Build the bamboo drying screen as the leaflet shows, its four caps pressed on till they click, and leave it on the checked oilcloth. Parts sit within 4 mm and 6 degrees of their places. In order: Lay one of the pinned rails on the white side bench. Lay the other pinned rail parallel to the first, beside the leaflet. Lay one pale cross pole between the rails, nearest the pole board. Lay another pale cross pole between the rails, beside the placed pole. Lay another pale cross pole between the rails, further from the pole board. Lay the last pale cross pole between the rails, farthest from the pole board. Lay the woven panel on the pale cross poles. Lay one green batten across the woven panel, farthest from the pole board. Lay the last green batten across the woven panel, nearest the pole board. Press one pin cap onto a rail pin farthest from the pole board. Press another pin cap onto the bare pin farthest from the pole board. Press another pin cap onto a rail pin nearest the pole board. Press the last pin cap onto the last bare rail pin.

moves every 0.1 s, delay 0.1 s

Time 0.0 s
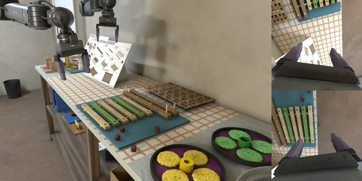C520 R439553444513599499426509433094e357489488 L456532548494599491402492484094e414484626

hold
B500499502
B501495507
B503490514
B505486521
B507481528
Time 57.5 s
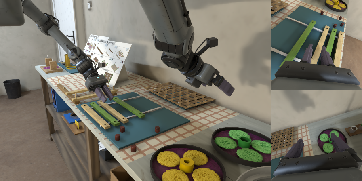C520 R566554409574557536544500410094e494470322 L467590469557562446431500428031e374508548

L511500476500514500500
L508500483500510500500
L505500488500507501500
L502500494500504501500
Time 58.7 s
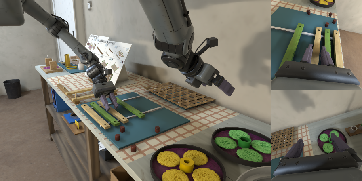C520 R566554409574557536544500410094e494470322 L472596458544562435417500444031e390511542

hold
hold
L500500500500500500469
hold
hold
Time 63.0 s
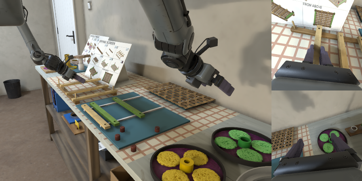C520 R566554409574557536544500410094e494470322 L414594559564562545557501418023e330490551

L500508501e506505501
L500508500
L500506500
hold
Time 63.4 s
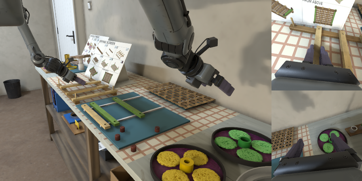C520 R566554409574557536544500410094e494470322 L414597559565562545557501417023e332492551

hold
L500501499499500501510
L500501499499500501508
hold
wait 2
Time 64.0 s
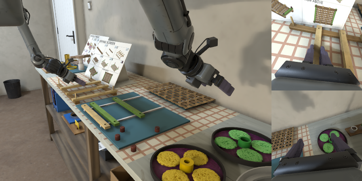C520 R566554409574557536544500410094e494470322 L414598559565562545557500418024e332493551

hold
hold
hold
hold
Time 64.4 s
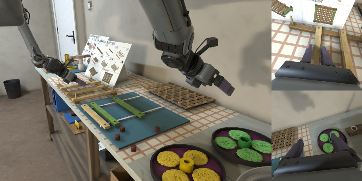C520 R566554409574557536544500410094e494470322 L414598559564562544557500418031e332492551

L501489499500501500500
L502480495500503500500
L507484482500508500500
L513493467500513500500
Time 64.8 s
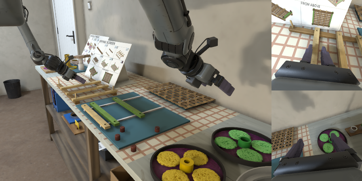C520 R566554409574557536544500410094e494470322 L415592557566562542554500416031e330489551

L518498457500517500500
L519499453500518500500
L518499453500519500500
L518499454500519500500
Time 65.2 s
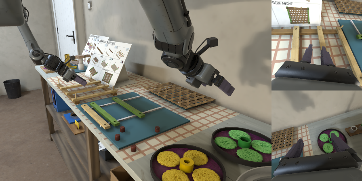C520 R566554409574557536544500410094e494470322 L423591538574563525531501405031e331490551

L518499454500519500500
L518499453500519500500e512507502
L517499453500519500500
L517498453499519500500
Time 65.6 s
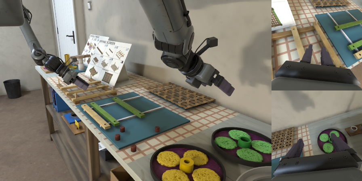C520 R566554409574557536544500410094e494470322 L431591518578563503503501400031e335494552

L516499453499519500500
L516499454500519500500
L516499453500519500500
L516499453500519500500
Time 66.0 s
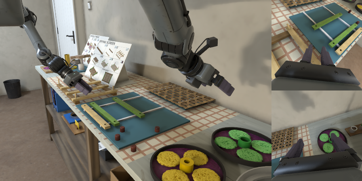C520 R566554409574557536544500410094e494470322 L438590497576563480474501403031e341498552

L516499454500519501500e528510500
L515499454499519501500e532510500
L515499454499519500500
L515500454500519500500
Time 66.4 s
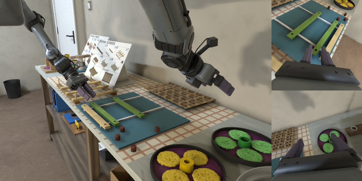C520 R566554409574557536544500410094e494470322 L445590477567563459448500415031e353503551

L515499454500519500500
L514499456500519500500
L512499460500517501500
L510500466500514501500
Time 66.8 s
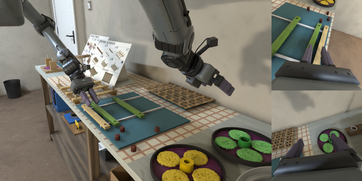C520 R566554409574557536543500410094e494470322 L451590457553563442426501433031e369509549

L508500474500510500500
L505500482500507500500
L502500492500504500500
hold
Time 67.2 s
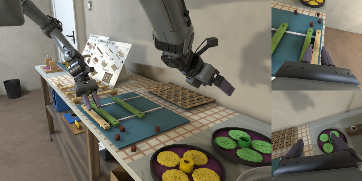C520 R566554409574557536544500410094e494470322 L454590447544563436417500444031e380512545

hold
L500500500
L500501499
L500509499500500501500
